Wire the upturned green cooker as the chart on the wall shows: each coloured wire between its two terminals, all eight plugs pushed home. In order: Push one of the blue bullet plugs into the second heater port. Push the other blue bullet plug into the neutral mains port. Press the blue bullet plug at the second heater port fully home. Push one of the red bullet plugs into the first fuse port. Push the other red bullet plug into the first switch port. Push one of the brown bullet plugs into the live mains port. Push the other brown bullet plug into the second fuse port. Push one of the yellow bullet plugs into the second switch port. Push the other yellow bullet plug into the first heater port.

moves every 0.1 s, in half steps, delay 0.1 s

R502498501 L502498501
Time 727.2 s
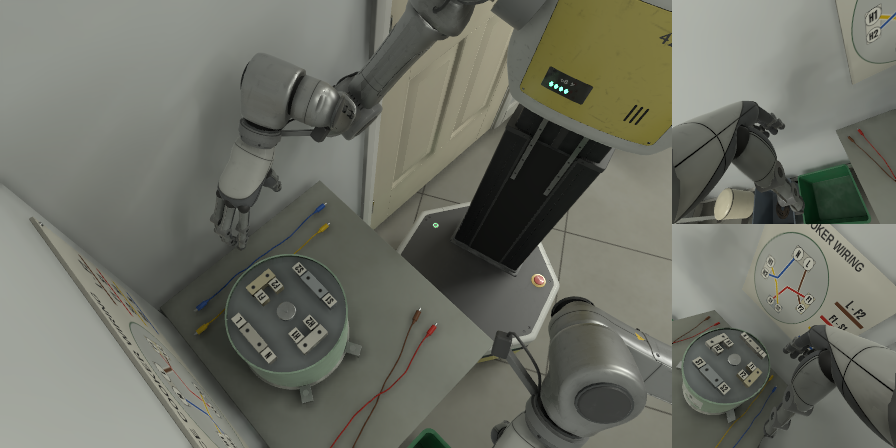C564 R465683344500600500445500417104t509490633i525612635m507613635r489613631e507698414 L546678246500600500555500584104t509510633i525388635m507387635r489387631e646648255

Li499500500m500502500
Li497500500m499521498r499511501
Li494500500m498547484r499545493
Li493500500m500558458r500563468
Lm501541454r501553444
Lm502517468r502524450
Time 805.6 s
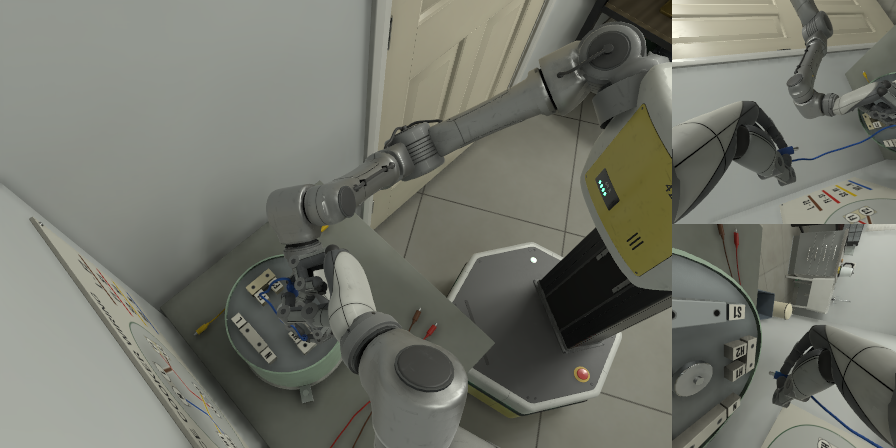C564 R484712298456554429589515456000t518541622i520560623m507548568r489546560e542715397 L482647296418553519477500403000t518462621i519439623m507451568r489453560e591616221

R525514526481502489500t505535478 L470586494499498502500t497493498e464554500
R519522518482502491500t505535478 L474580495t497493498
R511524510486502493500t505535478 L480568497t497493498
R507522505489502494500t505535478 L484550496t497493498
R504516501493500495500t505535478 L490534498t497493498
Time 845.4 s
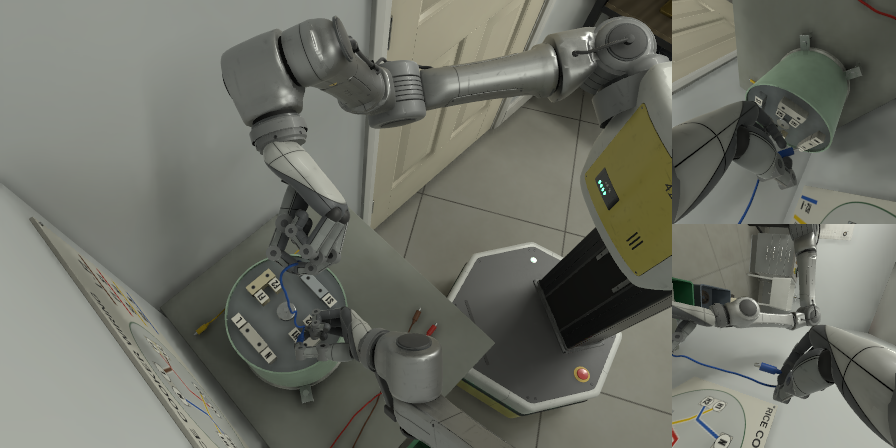C564 R486633298465550421591500459000t519545621i520556622m507549567r489547560e525663391 L481710295403523499485433427005t517465622i519434624m507453580r489457571e576631228

Rt501515493 Lt501496500i500505500
Rt501515493 Lt500499500i500501499
Rt501515493 Lt501486495i503514492m500500498r500500499
Rt501515493 Lt503472486i506526481m500500496r500500497
Rt501515493 Lt505464478i508533473
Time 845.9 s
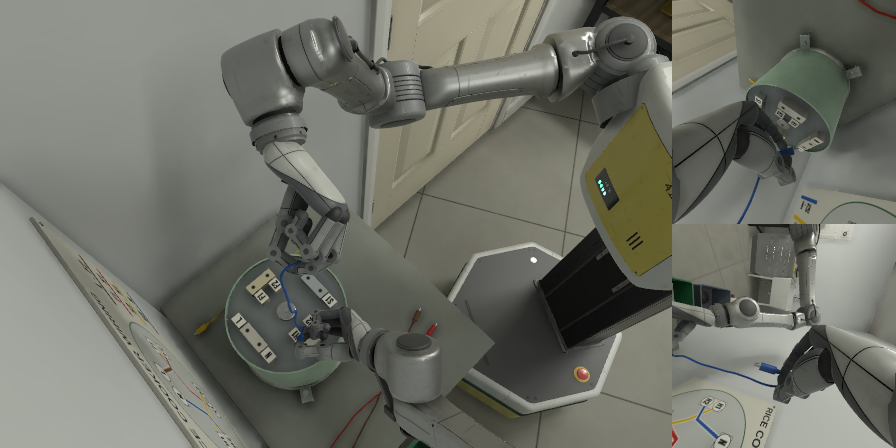C564 R486633298465550421591500459000t519545621i520556622m507549567r489547560e525663391 L481710295403523499485433427000t518460622i520439623m507453578r489457570e576631228

Rt501515493 Lt505465479i507532474m500500497r500500497
Rt501515493 Lt504465480i507532476m500500497r500500497
Rt501515493 Lt504466480m500500497r500500497
Rt501515493 Lt504466480m500500497r500499497
Rt501515493 Lt504466479m500500497r500499497
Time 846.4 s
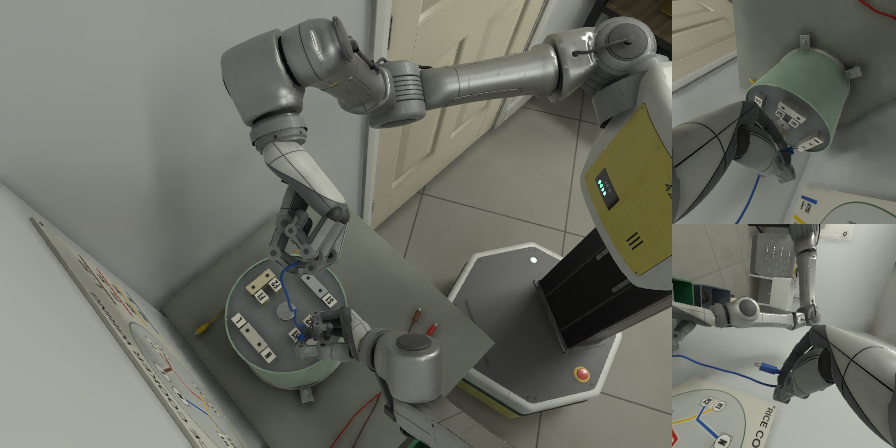C564 R486633298465550421591500459000t519545621i520556622m507549567r489547560e525663391 L481710295403523499485433427000t518459621i520439622m507453574r489456565e576631228

Rt501515493 Lt504466479m500500497r500499497
Rt501515493 Lt504466479m500500497r500499497
Rt501515493 Lt504466479m500499497
Rt501515493 Lt504466479r500499498
Rt501515493 Lt504466479r500499499
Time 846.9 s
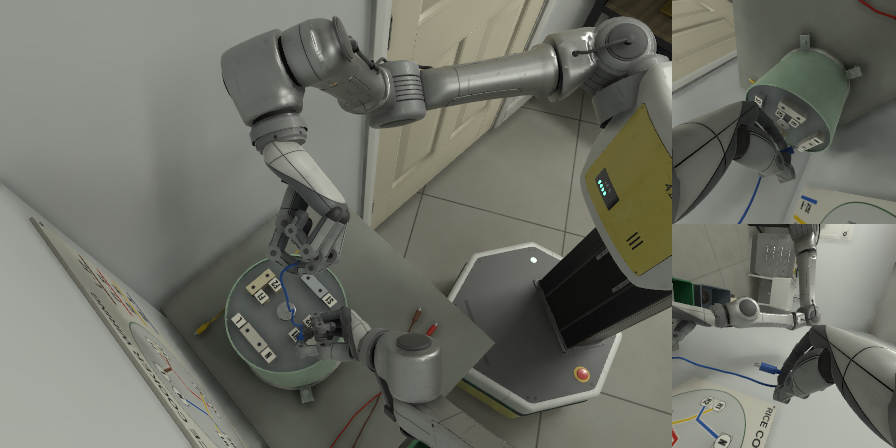C564 R486633298465550421591500459000t519545621i520556622m507549567r489547560e525663391 L481710295403523499485433427000t518459622i519439623m507452568r489454560e576631228

Rt501515493 Lt504466479m500499499r500499499
Rt501515493 Lt504466479
Rt501515493 Lt504466479
Rt501515493 Lt504466479
Rt501515493 Lt504466479
Rt501515493 Lt504466479
Rt501515493 Lt504466479
Rt501515493 Lt504466479
Rt501515493 Lt504466479
Rt501515493 Lt504466479
Rt501515493 Lt504466479
Rt501515493 Lt504466479
Rt501515493 Lt504466479
Rt501515493 Lt504466479
Rt501515493 Lt504466479
Rt501515493 Lt504466479
Rt501515493 Lt504466479
Rt501515493 Lt504466478
Rt501515493 Lt504466478
Rt501515493 Lt504466478
Rt501515493 Lt504466478
Rt501515493 L501496503t504466478
R499512504t501515493 L506482500505502498500t504466478
R493530508t501515493 L510462497511502493500t504466478
R484550515t501515493 L524440485519504488500t504466478
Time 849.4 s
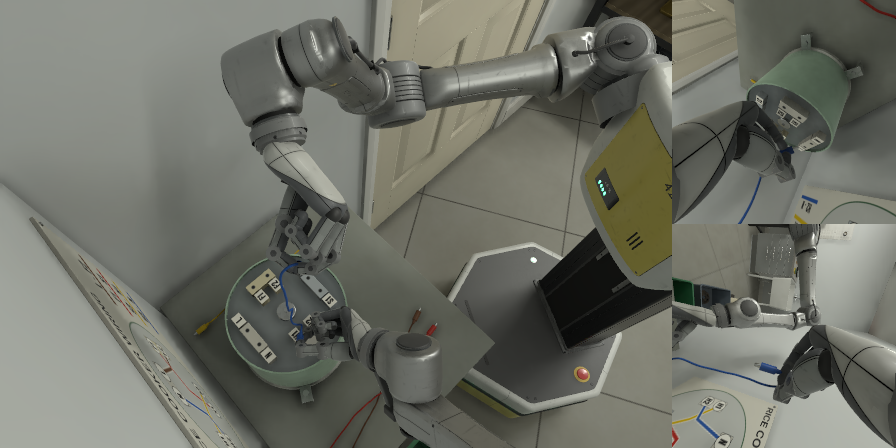C564 R485637299465550421591499459000t519545621i520556622m507549567r489547560e525665391 L482706295403525501483436425000t518458622i519439623m507451568r489454560e578630226

R475564527t501515493 L537424473527504484500t504466478
R471570532500502500500t501515493 L546416466530506483500t504466478
R468570535t501515493 L551414465528506482500t504466478
R469572533t501515493 L546412468528506482500t504466478
R470576530t501515493 L539406474527506484500t504466478
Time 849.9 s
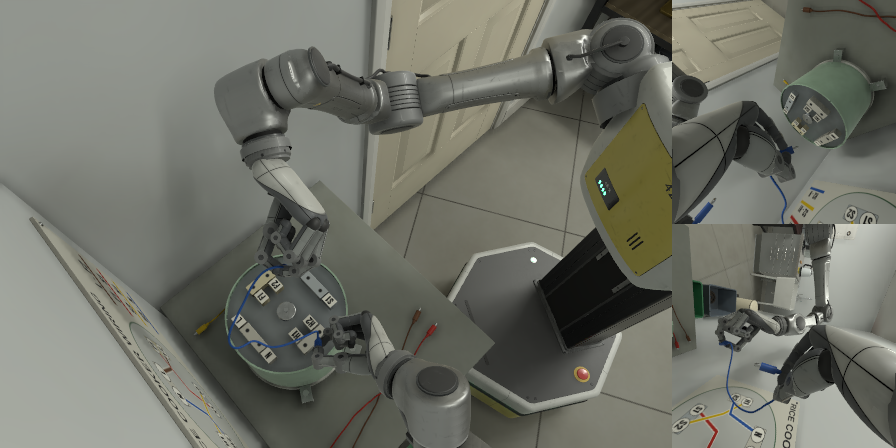C564 R478654305464550421591499458000t519545621i520556622m507549567r489547560e527678397 L493687287408538512472458414000t518458622i519439623m507451568r489454560e598626212

R477578517t501515493 L519402488524504485500t504466478
R485582505502502501500t501515493 L501400504522504487500t504466478
R492582493t501516492i503485491 L480404520520504486500t504466478
R500580483t501515493i503486492 L463408531519504488500t504466478
R505578474t501515493 L454414539519502490500t504466478e452476540
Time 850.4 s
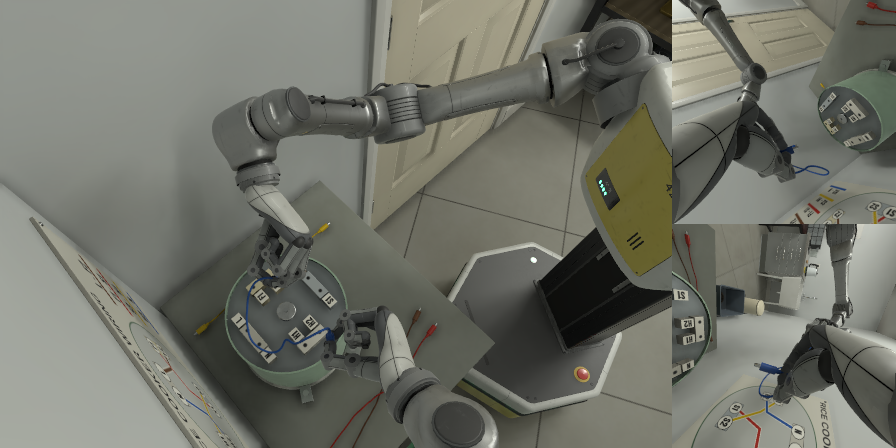C564 R473676307464551422591500458000t519545621i520556622m507549567r489547560e530690398 L494661288415546525464482408000t518458622i519439623m507451568r489454560e600619214

R509578469500502500500t502515493 L452420540516502491500t504466478e448476545
R510570472t501515493 L459424538513502492500t504466478i507532476e450482544
R508560477t501515493 L467432533512502496500t504466477e459486538
R505548487t501515493 L479444522510500497500t504466477e472488530
R501534496t501515493 L490456511505500498500t504466477e482492519
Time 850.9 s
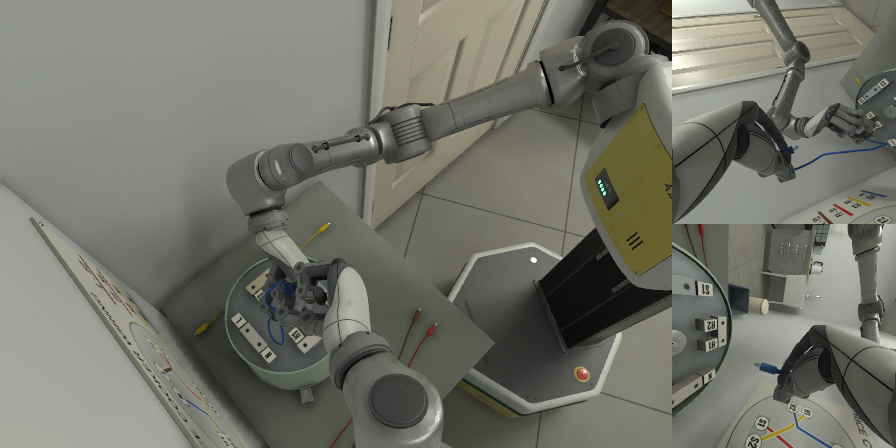C564 R474696299463551422590500457000t519545621i520556622m507549567r489547560e534699395 L482642297419549533461498408000t518458622i519439623m507451568r489454560e590612224

R500518500t501515493 L498474506t504466477
R502504501t501515493 Lt504466478
Rt501516493 Lt504466478
Rt501516493 Lt504466477
Rt501516493 Lt504466477
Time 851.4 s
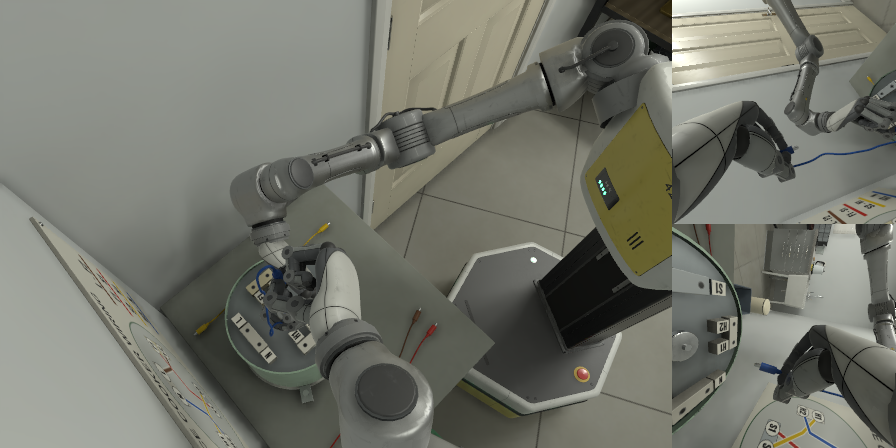C564 R473700298463551422590500457000t519545621i520556622m507549567r489547560e534700394 L481638298420549534461500408000t518458622i519438623m507451568r489454560e590612225

Rt501516493i503485492 Lt504466477
Rt501516493 Lt504466477
Rt501516492 Lt504466477
Rt502516492i503485491 Lt504466477
Rt502517492 Lt504466477
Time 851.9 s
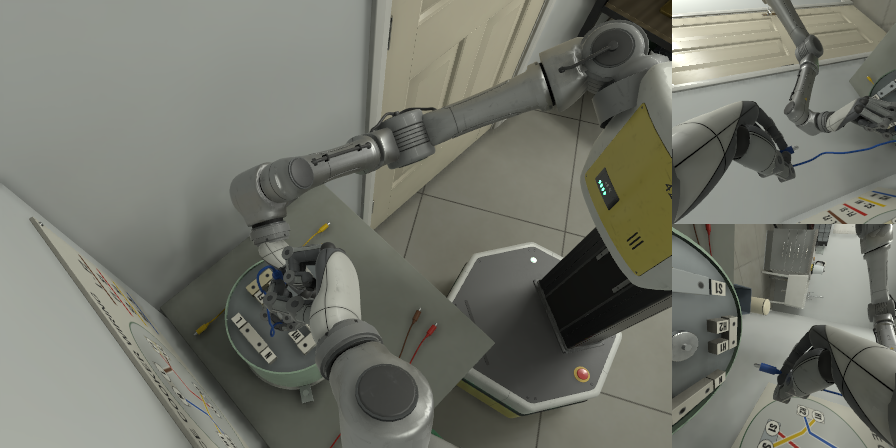C564 R473700298463551422590500457000t519545622i520556622m507549567r489547560e534700394 L481638298420549534461500408000t518458622i519438623m507451568r489454560e590612225

Rt502516492 Lt504466477
Rt502516492 Lt504466477
Rt502516492 Lt504466477
Rt502516492 Lt504466477
Rt502516492 Lt504466477
Rt502516492 Lt504466477
Rt502516492 Lt504466477i507533477
Rt502516492 Lt504466477
Rt502516492 Lt504466477
Rt502516492 Lt504466477
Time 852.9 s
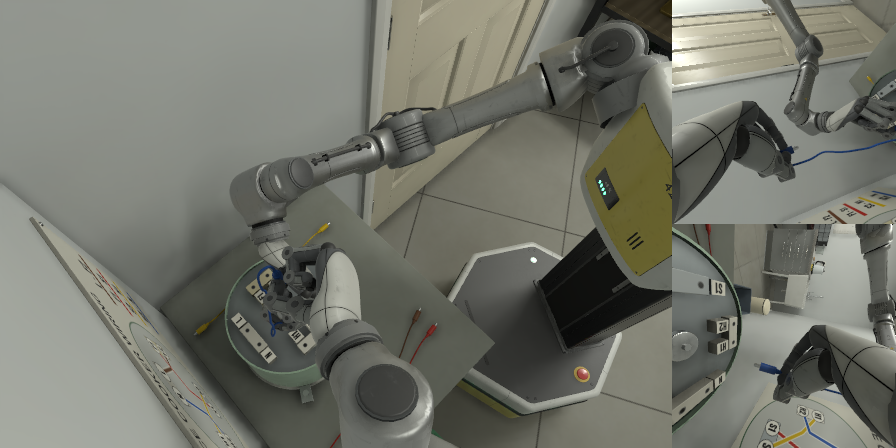C564 R473700298463551422590500457000t519545621i520556622m507549567r489547560e534700394 L481638298420549534461500408000t518458622i519438623m507451568r489454560e590612225

Rt502516492 Lt504466477i507533476
Rt502516492 Lt504466477
Rt502516492 Lt504466477
Rt502516492 Lt504466477
Rt502516492 Lt504466477
Rt502516492 Lt504466477
Rt502516492 Lt504466477
Rt502516492 Lt504466477
Rt502516492 Lt504466477
Rt502516492 Lt504466477
Rt502516492 Lt504466477i507533477
Rt502516492 Lt504466477
Rt502516492 Lt504466477
Rt502516492 Lt504466477
Rt502516492 Lt504466477
Rt502516492 Lt504466477
Rt502516492 Lt504466477
Rt502516492 Lt504466477
Rt502516492 Lt504466477
Rt502516492 Lt504466477
Rt502516492 Lt504466476
Rt502516492 Lt504466476
Rt502516492 Lt504466476
Rt502516492 Lt504466476
Rt502516492 Lt504466477
Rt502516492 Lt504466476
Rt502516492 Lt504466476
Rt502516492 Lt504466476
Rt502516492 Lt504466476
Rt502516492 Lt504466476
Rt502516492 Lt504466476
Rt502516492 Lt504466476
Rt502516492 Lt504466476
Rt502516492 Lt504466476
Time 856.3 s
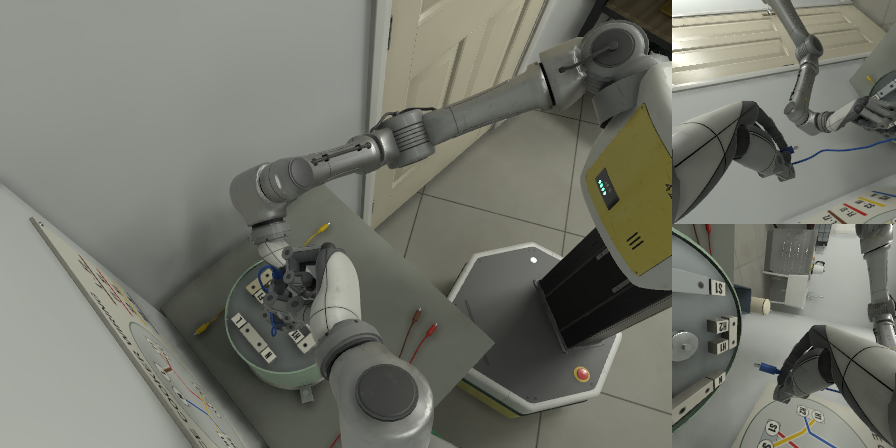C564 R473700298463551422590500457000t519545621i520556622m507549567r489547560e534700394 L481638298420549534461500408000t518457622i519438623m507451568r489454560e590612225

Rt502516492 Lt504466476
Rt502516492 Lt504466476
Rt502516492 Lt504466476
Rt502516492 Lt504466476
Rt502516492 Lt504466476
Rt502516492 Lt504466476
Rt502516492 Lt504466476i507533477
Rt502516492 Lt504466476
Rt502516492 Lt504467476i507532478
Rt501510495i502491494m500500502r500499502 L503496503t502471480i505528483
Rt498495499i499506499m500499504r500498505 L503494503t501475484i504524487
Rt497481501i497519501m500497509r500497509 L503490503t501478486i504521489
R501500503t496478502i496522502m500498509r500499507 L501486503t501479488i503518491
R503502503m500499508r500499506 L501482503t500480488i502517491
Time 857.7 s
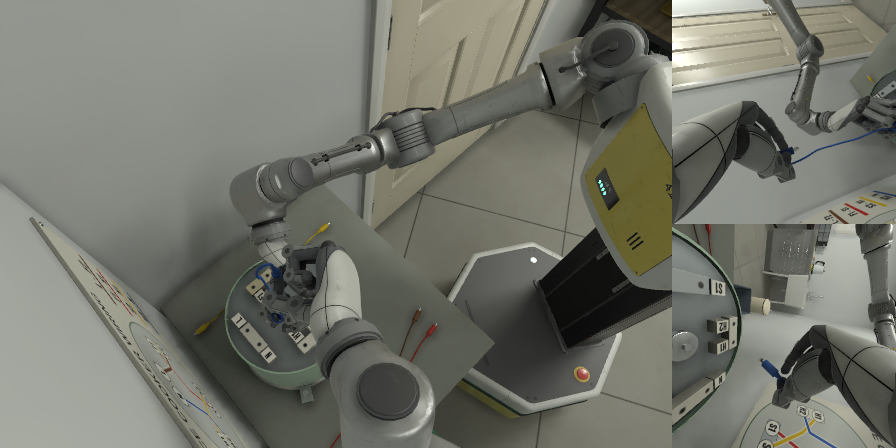C564 R473700298463551422590500457013t516530622i518572623m507546576r489544568e534700394 L481636298420549534461500408000t518459622i519439624m507451568r489454560e590611225

R504506506t499493500 L502482501t500481489i503516493
R507508511i500501500r500499502 L504482501t500482490i502515493
R509508516 L503484503t500483491
R514506526 L503488503t500484491
R517500536 L503492503t500489497i500516490
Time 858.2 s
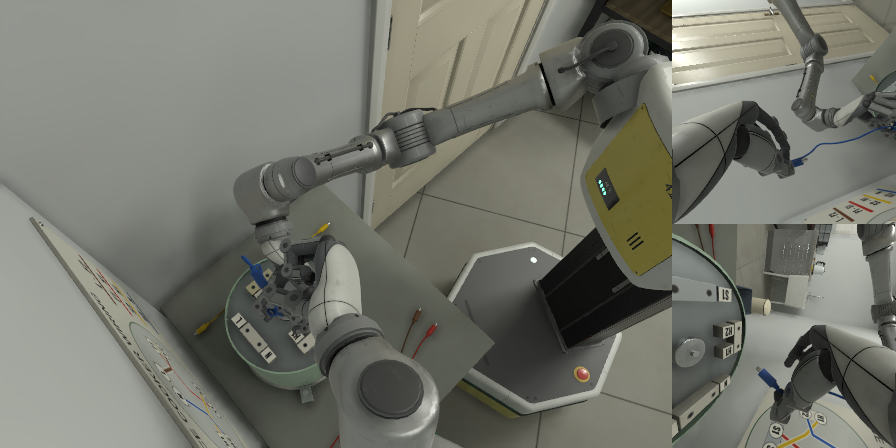C564 R475702302463551422590500457022t515523622i517578623m507547580r489543571e536704398 L481632298420549534461500408000t519453618i523442623m507451568r489454560e590609226

R520494544 Lt500489497
R521490542 Lt499505504i498500501m500502513r500503511
R515494524 L501498503t500502503i499501501
Lt500500502
Lt500499500i500504498
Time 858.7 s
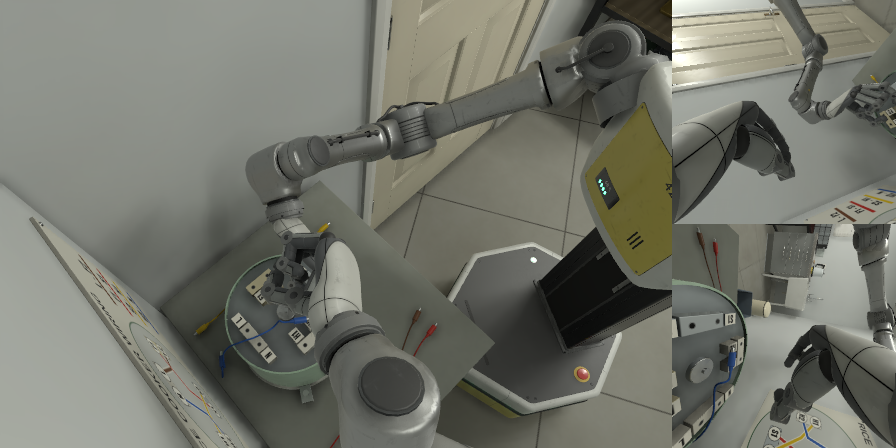C564 R479701309463551422590500457023t515523622i517578623m507547580r489543571e537707404 L481632298420549534461500408000t519456622i520443625m507453580r489457571e590609226

R502498501 Lt500497499i501505498m500500497r500500497
Lt500498499
Lm500500496
Li500504498m500500497r500499498
Lm500500497r500499498
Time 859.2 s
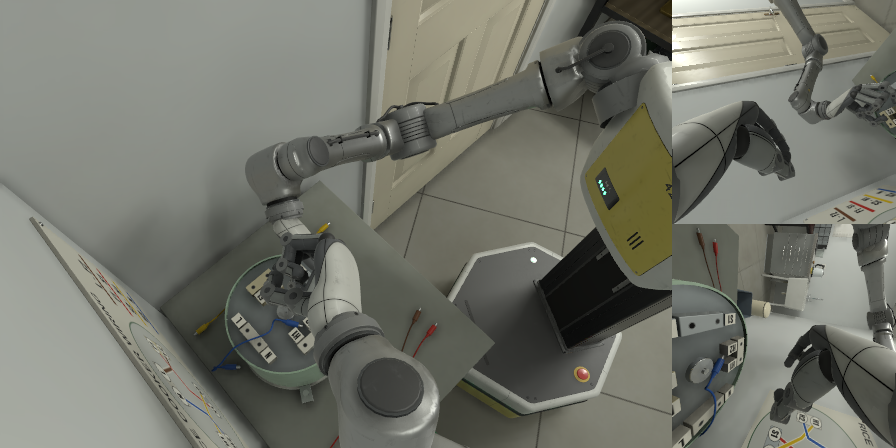C564 R479701309463551422590500457023t515523622i517578623m507547580r489543571e537707404 L481632298420549534461500408000t519456622i520444624m507453576r489456567e590609226

hold
hold
Li501503498
Rt500501500i500499500 Lt500498499
R496502499503504499500t501505500i500496500 L516508497t500502500i500498499m500500501r500500501
R487508495503506497500i500495500 L531522490t498512501i498488500m499500502r500501503
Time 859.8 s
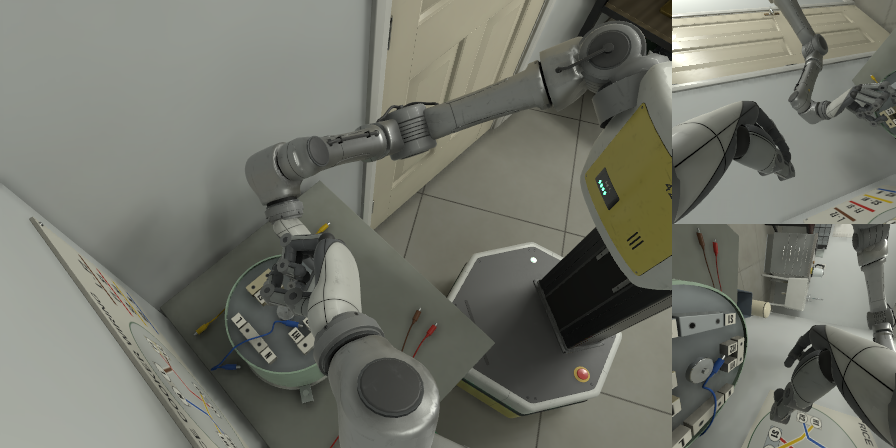C564 R478701309463551422590500457022t515524622i517577623m507547580r489543571e537707404 L481632298420549534461500408000t519456622i520444624m507453574r489456566e591609225

R479516488506510496500t501505500i501495500 L542546483500498500500t497519501i497480500m499500505r500501505
R470520483508514495500t500502500i500498500 L544568480501496498500t497517500i497481500m500500505
R464522483510514495500 L538584482m500500502r500500503
R461522484511516493500t500501500i500499500 L531592486499498497500m500500502
R461522484509516493500t500504499i500496499m500500499r500500499 L525594490499498497500
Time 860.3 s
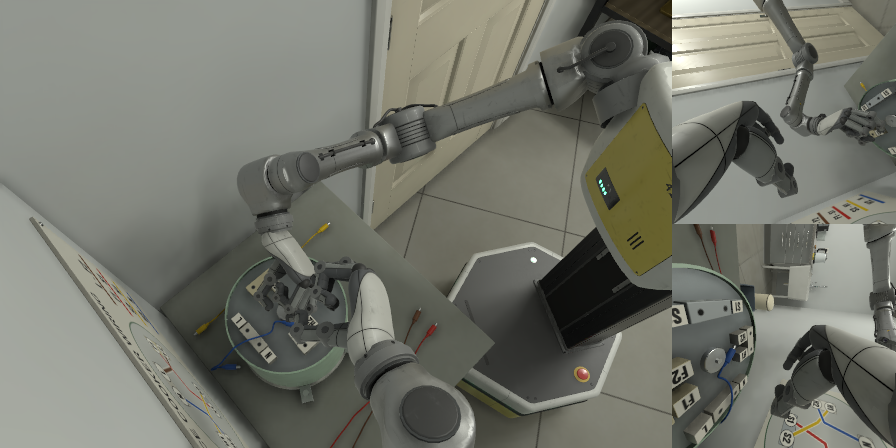C564 R469708305457560432584499446014t516529622i518572623m507547580r489543571e535702398 L492652292419550532463500407022t515476622i517422624m507453579r489457571e598618215

R461522484509516493500t500501500i500499500m499501500r500500501 L522594493499496497500i500501500e501544479
R464520483510516495500r500500501 L519594494e498546482
R463520485510516495500 L517596493e496554482
R463524485511516493500m500500501 L518596492501496498500
R464528483511516493500 L517594493
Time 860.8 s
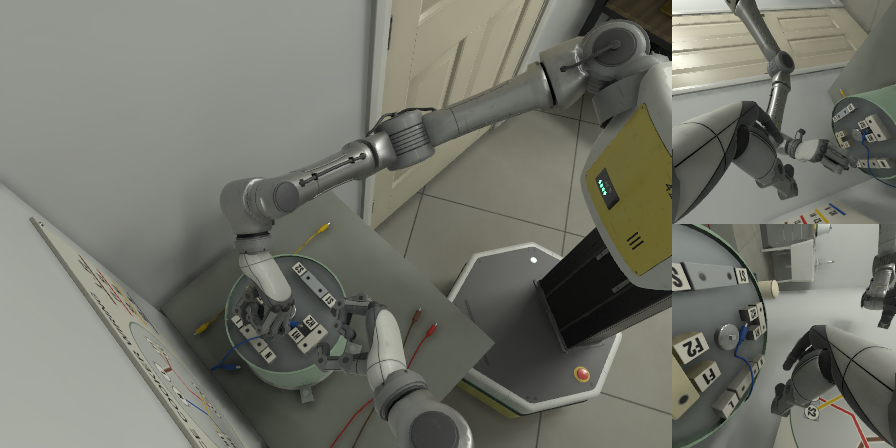C564 R459714301453568443576498435013t516530622i518571623m506547580r489543572e533694388 L496676290419551530466500406022t515476622i517422624m507453580r489457572e600632209

R471526487508514495500 L517586493498498499500
R479526493508514496500 L517576493498498499500
R488522498505512498500 L514556497
R496516499505508498500 L513538498
R502508501 L508520501
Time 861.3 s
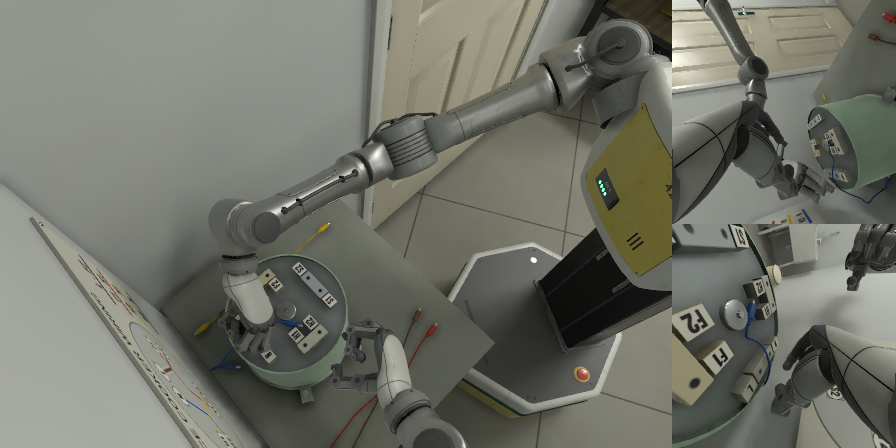C564 R451722298451574454568500427013t516530622i518571624m507547580r489543572e532688380 L500697287419552527468500405022t515476622i517423624m507453580r489457572e601644205

L504506501500498500500
hold
hold
hold
hold
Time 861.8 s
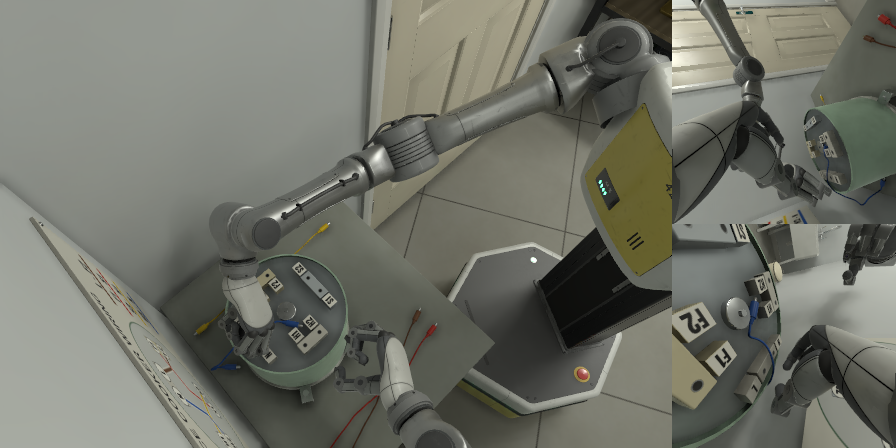C564 R451723297451575455567500426013t516530622i518571624m507547580r489543572e533688380 L500698287419552527469500405022t515476622i517423624m507453580r489457572e601645205

hold
R505496504
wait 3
R503498503
R503502503
R503506503498500499500
R503510503
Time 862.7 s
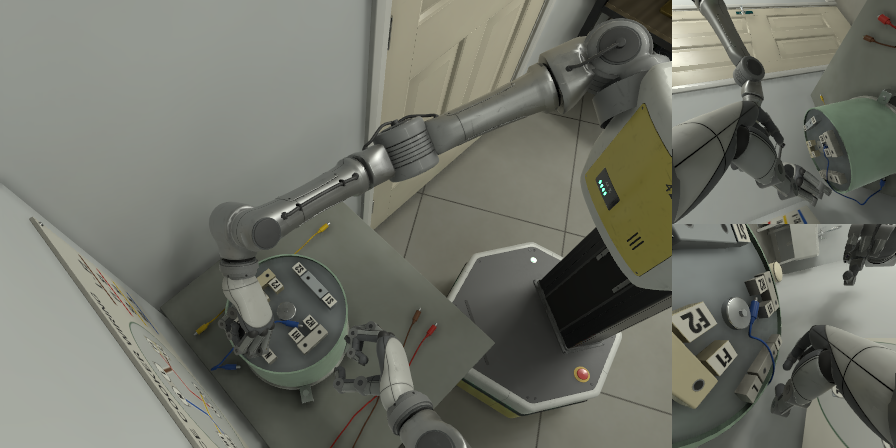C564 R451724298451574455568500426013t516530622i518571624m507547580r489543572e533688380 L500698287419552527469500405022t515476622i517423624m507453580r489457572e601645205

R504510501
R504508501
R504506501
R506506502
R505506504
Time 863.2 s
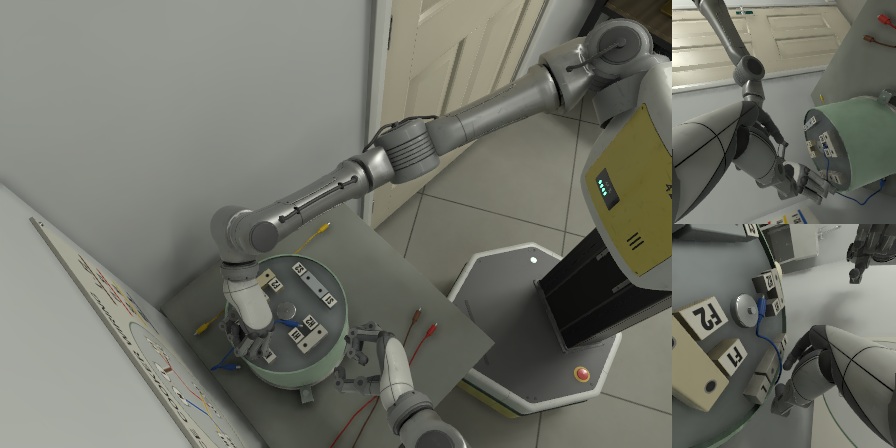C564 R451727297451574455567500426013t516530622i518571624m507547580r489543572e533688379 L500698287419552527469500405022t515476622i517423624m507453580r489457572e601645205

R503506503
R503504503
R505504504
R505504504
hold
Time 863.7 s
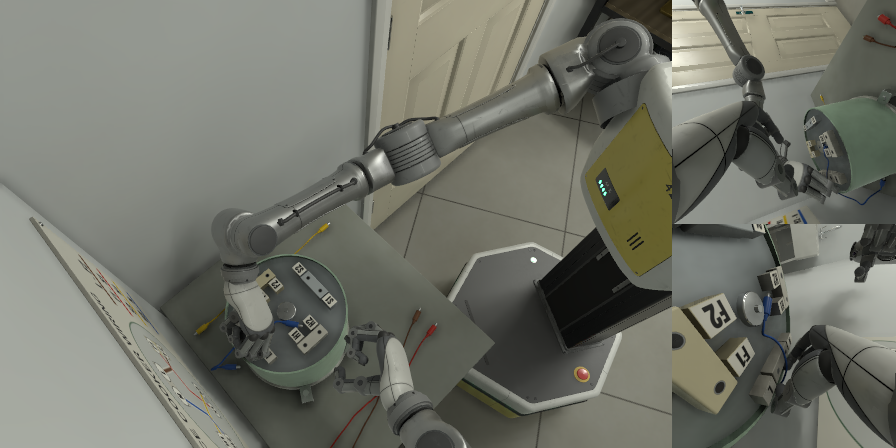C564 R451729297451574455568500426013t516530622i518571624m507547580r489543572e533688378 L500698287419552527469500405022t515476622i517423624m507453580r489457572e601645205

hold
R505498504
Rt500504500i500496500
Rt501505500i501495500
hold
Rt501505500i501495500
Rt501505500i500495500
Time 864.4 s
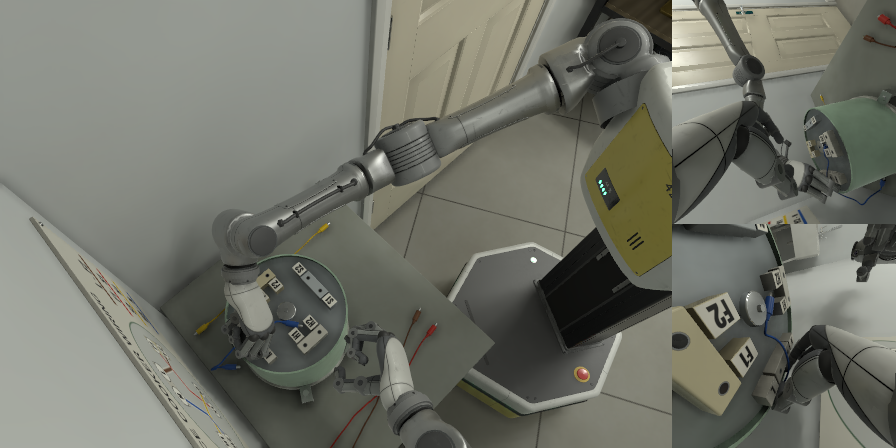C564 R451730297451574455567500426005t517535622i519567624m507547580r489543572e533688378 L500698287419552527469500405022t515476622i517423624m507453580r489457572e601645205

Rt501505500i500495500
Rt501505500i500495500
Rt501505500i501495500
Rt501505500i501495500
Rt501505500i501494499
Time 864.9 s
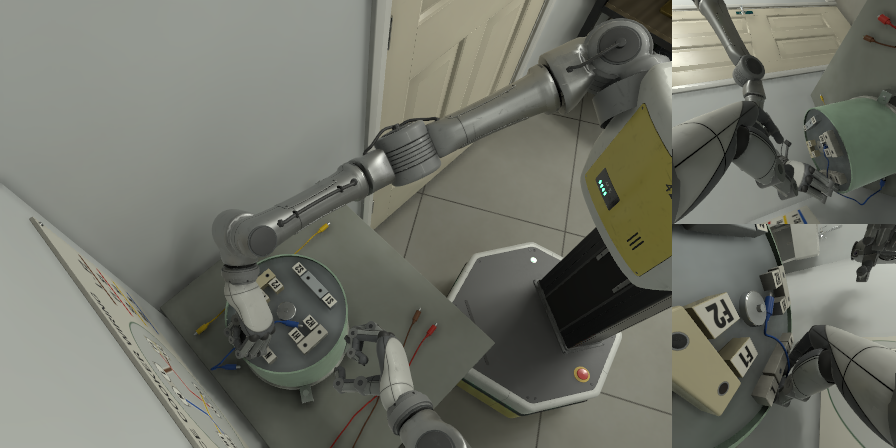C564 R451730297451574455567500426000t518543622i519560624m507547580r489543572e533688378 L500698287419552527469500405022t515476622i517423624m507453580r489457572e601645205

Rt501505500i501494499
Rt501505500
Rt501505500i501494499
Rt500502499i500496498
Rt501507497i501493496m500500499r500500499
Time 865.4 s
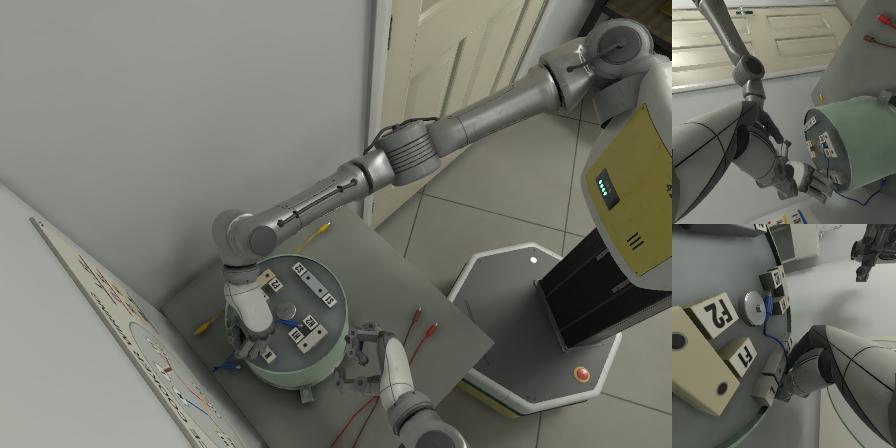C564 R451729297451574455567499426000t519546624i520558626m507547580r489543572e533688378 L500698287419552527469500405022t515476622i517423624m507453580r489457572e601645205

Rt502512495i502488493m500500496r500500497
R505492504t502515494i503486492
R505484504t502514494m500500497r500500497
R507468505499500502500t502513494i503487493m500500497r500500497
R511454504t501509496i502490495m500500497r500500497
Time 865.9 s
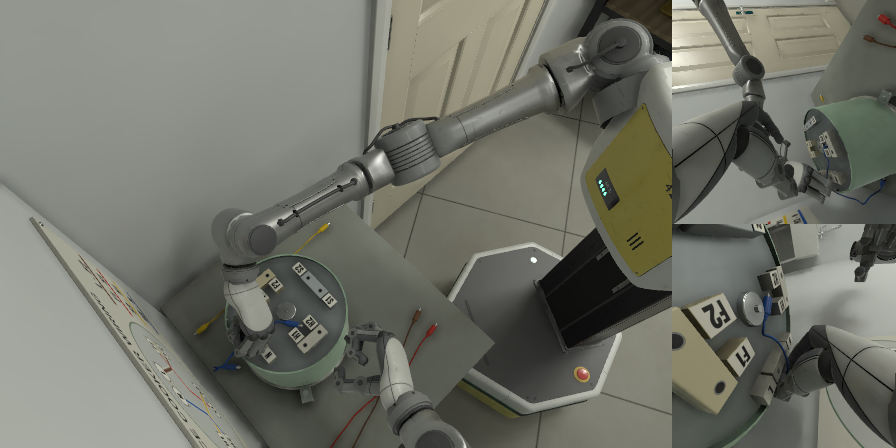C564 R451728297451574455567500426000t519547623i519557625m507547576r489543568e533689379 L500698287419552527469500405022t515476622i517423624m507453580r489457572e601645205

R516444508497500503500t501507497i502492496m500500497r500500497
R519436511m500500497r500501497
R517434511497498503500t501509496i502491495m500500497r500501497
R515432505497498503500t501510496i501490495m500500497r500501497
R515432505497500503500t501509496m500500497r500501497
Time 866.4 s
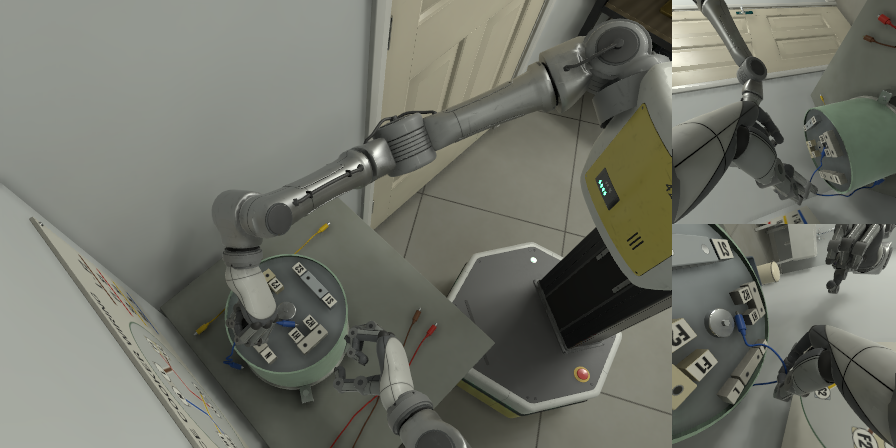C564 R454712299449572453568500426000t519547623i520557625m507547571r489544563e532691386 L500698287419552527469500405022t515476622i517423624m507453580r489457572e601645205

R513432505497500503500t501507497i501492496m500501498
R509432505494500504500r500502499
R509432503r500501500
R509432503497498503500
R509432503496498505500t501507497
